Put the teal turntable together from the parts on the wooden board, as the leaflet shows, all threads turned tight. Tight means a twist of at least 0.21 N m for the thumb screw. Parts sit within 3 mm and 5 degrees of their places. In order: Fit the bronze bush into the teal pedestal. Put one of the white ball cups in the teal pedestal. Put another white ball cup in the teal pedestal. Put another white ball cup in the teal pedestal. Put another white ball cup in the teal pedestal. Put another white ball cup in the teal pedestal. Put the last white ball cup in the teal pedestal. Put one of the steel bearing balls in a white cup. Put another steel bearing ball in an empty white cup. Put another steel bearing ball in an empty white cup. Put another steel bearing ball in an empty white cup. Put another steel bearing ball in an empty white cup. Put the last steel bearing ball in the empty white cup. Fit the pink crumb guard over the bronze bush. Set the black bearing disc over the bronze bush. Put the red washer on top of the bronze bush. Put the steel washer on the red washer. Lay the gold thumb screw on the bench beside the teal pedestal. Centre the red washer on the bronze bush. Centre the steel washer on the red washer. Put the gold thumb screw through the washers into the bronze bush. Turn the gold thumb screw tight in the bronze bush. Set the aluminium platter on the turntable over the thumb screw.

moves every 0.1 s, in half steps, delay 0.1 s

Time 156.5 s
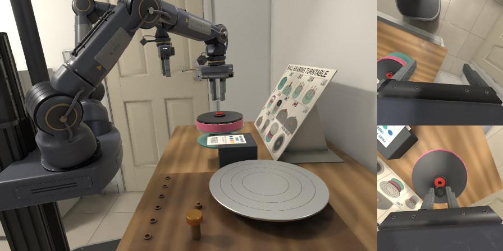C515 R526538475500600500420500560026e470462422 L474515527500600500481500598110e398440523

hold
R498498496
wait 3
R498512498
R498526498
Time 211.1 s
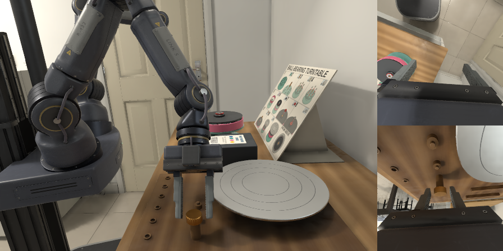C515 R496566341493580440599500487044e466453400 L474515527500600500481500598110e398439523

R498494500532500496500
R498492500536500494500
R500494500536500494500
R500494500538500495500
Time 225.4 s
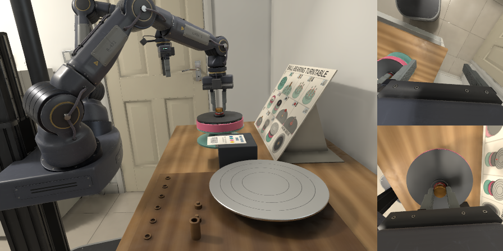C515 R526548474500600500597500476028e465463432 L474515527500600500481500598110e398439523

R498502500500500500509
hold
hold
R498498498500492500500
R498496496500452500500
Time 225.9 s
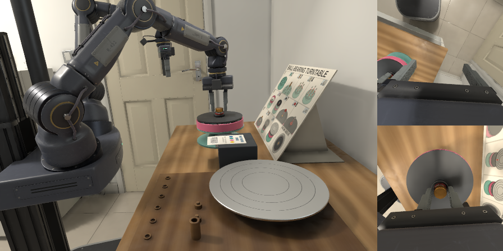C515 R526549475500600500597500475037e465463433 L474515527500600500481500598110e398439523

R498498496500410500500
R498498498502386500500
R498498498502384500500
R498496498500380500500
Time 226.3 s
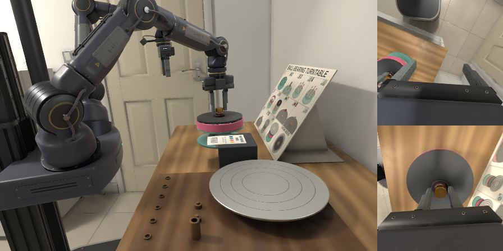C515 R526548475500600500593500537037e468463428 L474515527500600500481500598110e398439523

R498498498500382500500
R500498498500380500500
R500498498500382500500
R498498498500384500500
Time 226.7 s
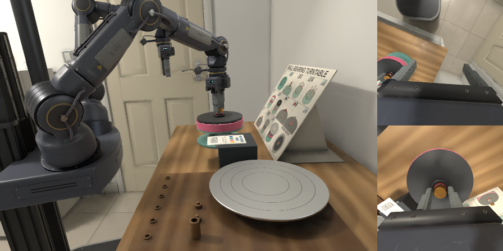C515 R526548474500600500534500594037e472464424 L474515527500600500481500598110e398439523

R498498498500382500500
R498498498500380500500
R498500498500380500500
R498500500500384500500
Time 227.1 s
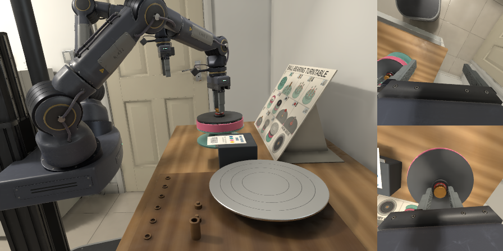C515 R526548474500600500463500593037e474466420 L474515527500600500481500598110e398439523

R498498498500382500500
R498498498500384500500
R498498498500382500500
R498500498500382500500e520520478
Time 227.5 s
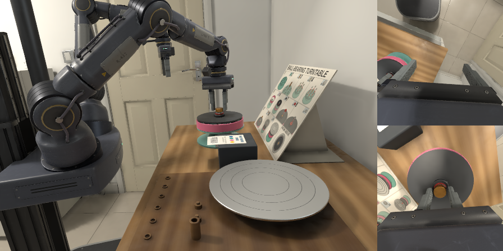C515 R526548474500600500406500535037e477468417 L474515527500600500481500598110e398439523

R498498498500380500500
R498498498500384500500
R498498500500380500500
R498498500500382500500
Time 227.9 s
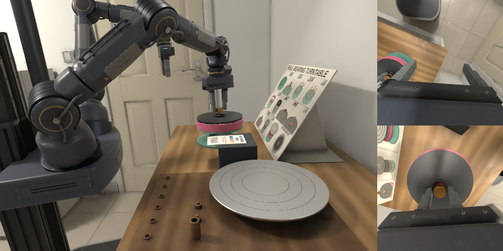C515 R526548474500600500411500454037e481471413 L474515527500600500481500598110e398439523

R498498498500382500500
R500498498502382500500
R498498498500382500500
R498498498500380500500
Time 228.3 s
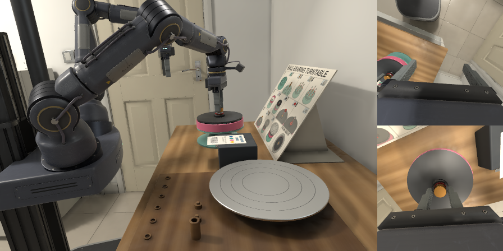C515 R526548474500600500475500403037e483474410 L474515527500600500481500598110e398439523

R498498500500388500500
R498500498500428500500
R498498498500472500500
hold
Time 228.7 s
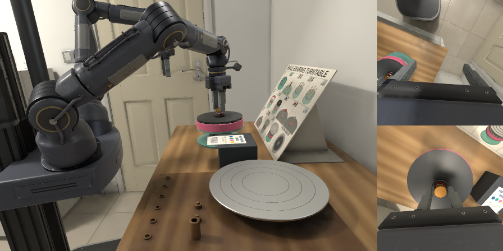C515 R526548475500600500545500411037e485477409 L474515527500600500481500598110e398439523

R498498500502500500463
hold
hold
hold
